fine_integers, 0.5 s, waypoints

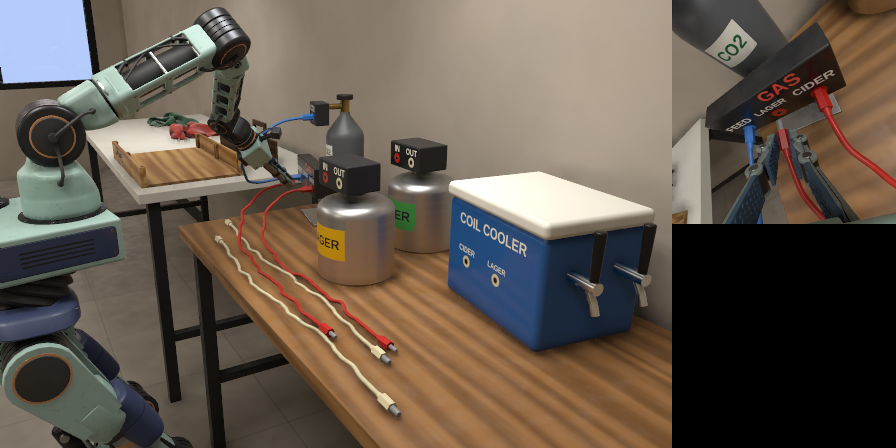R 685 264 127, 70 9 -71, -32 -84 -43, 17. Base. Camera -205 -1123 542, 58 75 -32, 79 -61 -1
68452,26385,12721,-25703,6841,-10228,1665,0,0,0

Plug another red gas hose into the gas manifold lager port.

69389,25962,12567,-25646,6999,-10170,22,1,-1,0
